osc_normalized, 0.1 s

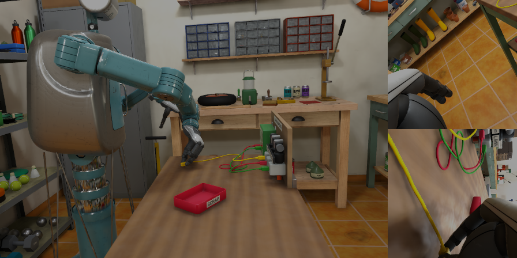R 392 -113 27, -52 -37 -77, 57 -82 1, 0, tips 15 36 124, 16 58 126, 6 44 68. L 341 284 87, -11 0 -99, -99 0 11, 96, tips 15 12 123, 21 -106 124, 4 -106 125. Base. Camera 394 -1218 371, 3 98 -20, 100 -4 -6

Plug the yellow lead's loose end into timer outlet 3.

[-0.001, 0.001, 0.069, 0.000, 0.000, 0.000, 0.99, 0.000, -0.007, 0.004, -0.003, 0.006, 0.003, 0.000, 0.000, 0.000, 0.000, 0.000, 0.000, 0.000, 0.000, 0.000, -1.00, 0.000, 0.000, 0.000, 0.000, 0.000, 0.000, 0.000, 0.000, 0.000, 0.000, 0.000, 0.000]
